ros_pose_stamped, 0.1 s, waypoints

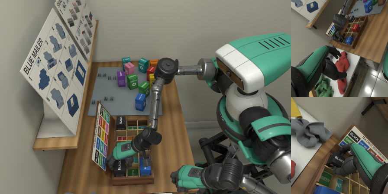R 601 91 95, 15 -3 -99, 98 -9 15, 49, tips 15 15 124, 24 79 125, 7 79 125, -10 41 64, -22 39 57. L 376 297 243, 0 0 -100, -77 64 0, 60, tips 15 -9 125, 24 -84 126, 6 -84 125, -10 -40 66, -21 -39 59. Base. Camera 571 683 1026, -10 -73 -68, -99 14 -1
right_pose: {position: {x: 0.6012, y: 0.0908, z: 0.0949}, orientation: {x: 0.738, y: 0.671, z: 0.046, w: 0.063}}
right_gripper: {position: 0.0490}
right_thumb: {thumb_x: 0.0151, thumb_y: 0.0150, thumb_z: 0.1244}
right_index: {index_x: 0.0238, index_y: 0.0788, index_z: 0.1254}
right_middle: {middle_x: 0.0066, middle_y: 0.0792, middle_z: 0.1254}
right_ring: {ring_x: -0.0098, ring_y: 0.0409, ring_z: 0.0639}
right_little: {little_x: -0.0217, little_y: 0.0395, little_z: 0.0571}
left_pose: {position: {x: 0.3764, y: 0.2970, z: 0.2431}, orientation: {x: -0.423, y: 0.906, z: 0.001, w: 0.000}}
left_gripper: {position: 0.0598}
left_thumb: {thumb_x: 0.0153, thumb_y: -0.0091, thumb_z: 0.1246}
left_index: {index_x: 0.0240, index_y: -0.0841, index_z: 0.1255}
left_middle: {middle_x: 0.0064, middle_y: -0.0838, middle_z: 0.1253}
left_ring: {ring_x: -0.0100, ring_y: -0.0402, ring_z: 0.0660}
left_little: {little_x: -0.0213, little_y: -0.0388, little_z: 0.0592}
base: {forward: 0.0000, left: 0.0000, turn_left: 0.000}

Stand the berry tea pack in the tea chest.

right_pose: {position: {x: 0.6014, y: 0.0899, z: 0.1025}, orientation: {x: 0.738, y: 0.671, z: 0.046, w: 0.063}}
right_gripper: {position: 0.0487}
right_thumb: {thumb_x: 0.0152, thumb_y: 0.0148, thumb_z: 0.1244}
right_index: {index_x: 0.0238, index_y: 0.0782, index_z: 0.1255}
right_middle: {middle_x: 0.0066, middle_y: 0.0796, middle_z: 0.1254}
right_ring: {ring_x: -0.0098, ring_y: 0.0398, ring_z: 0.0657}
right_little: {little_x: -0.0208, little_y: 0.0386, little_z: 0.0596}
left_pose: {position: {x: 0.3763, y: 0.2968, z: 0.2431}, orientation: {x: -0.418, y: 0.908, z: 0.000, w: -0.002}}
left_gripper: {position: 0.0600}
left_thumb: {thumb_x: 0.0151, thumb_y: -0.0092, thumb_z: 0.1246}
left_index: {index_x: 0.0240, index_y: -0.0839, index_z: 0.1256}
left_middle: {middle_x: 0.0064, middle_y: -0.0831, middle_z: 0.1253}
left_ring: {ring_x: -0.0102, ring_y: -0.0401, ring_z: 0.0652}
left_little: {little_x: -0.0211, little_y: -0.0387, little_z: 0.0591}
base: {forward: 0.0004, left: 0.0001, turn_left: 0.001}
